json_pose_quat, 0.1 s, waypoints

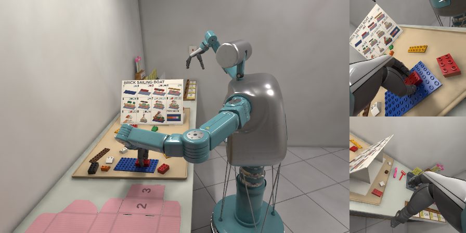R 433 -351 324, 0 0 -100, 99 -14 0, 96, tips 15 -12 123, 21 106 124, 4 106 125. L 488 403 36, 1 0 -100, -17 99 0, 26, tips 15 -27 124, 21 -67 125, 4 -68 125. Base. Camera 40 1136 617, 33 -86 -40, -94 -34 -5
{"right": {"position": [0.433, -0.351, 0.324], "rotation": [0.000, -0.755, -0.656, -0.002], "gripper": 0.096, "thumb": [0.015, -0.012, 0.123], "index": [0.021, 0.106, 0.124], "middle": [0.004, 0.106, 0.125]}, "left": {"position": [0.488, 0.403, 0.036], "rotation": [0.003, -0.085, 0.996, -0.001], "gripper": 0.026, "thumb": [0.015, -0.027, 0.124], "index": [0.021, -0.067, 0.125], "middle": [0.004, -0.068, 0.125]}, "base": [0.000, 0.000, 0.000]}

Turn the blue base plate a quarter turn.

{"right": {"rotation": [0.000, -0.752, -0.659, -0.001]}, "left": {"rotation": [0.000, -0.087, 0.996, -0.002], "gripper": 0.011, "thumb": [0.017, -0.051, 0.116], "index": [0.020, -0.051, 0.120], "middle": [0.004, -0.058, 0.122]}, "base": [0.001, 0.000, 0.001]}
